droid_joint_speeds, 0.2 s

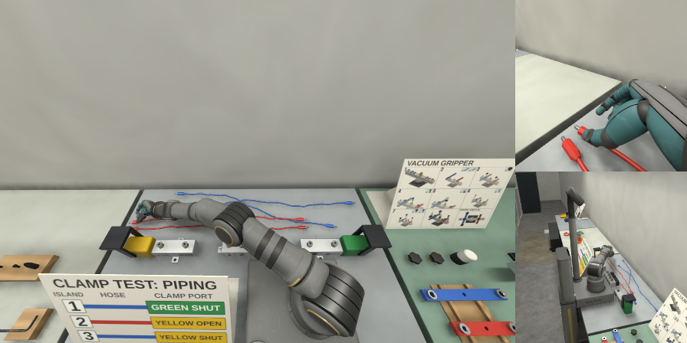R joints -54 75 14 51 -52 -8 98, 354 654 42, -34 73 -59, 90 43 2, 16, tips 13 19 105, 13 59 105, 5 37 62. Torso joints 581. Base. Camera 18 160 700, 66 0 -75, -1 -100 0

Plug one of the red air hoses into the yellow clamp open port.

[0.20, 0.27, 0.55, -0.27, -0.74, 0.18, 0.09, 0.89, -0.001, 0.030, -0.005, 0.000, -0.018, -0.005, 0.000, 0.000, 0.000, 0.000, 0.000, 0.000, 0.00]
